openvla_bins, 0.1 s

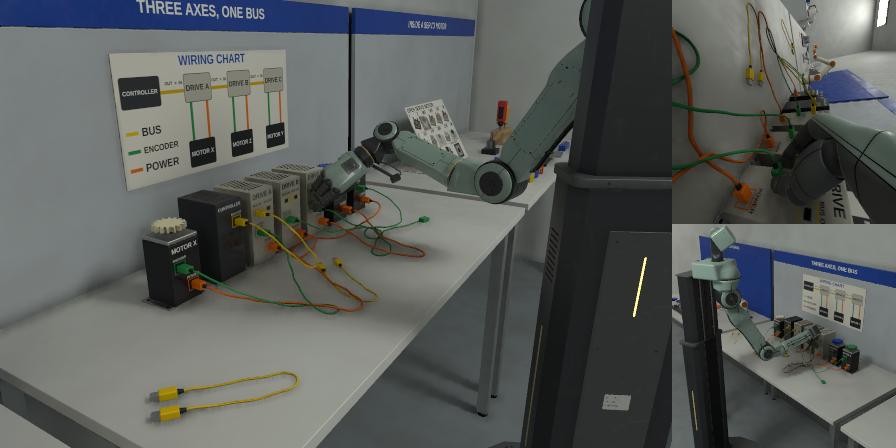R -44 -52 1459, -59 60 54, -50 25 -83, 5, tips 21 39 148, 22 72 150, 9 54 76, -13 52 67. Base. Camera 521, 0 -95 -32

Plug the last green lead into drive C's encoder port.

127 128 129 130 126 126 0 128 128 128 128 128 128 128 128 128 128 128 128 128 128 128
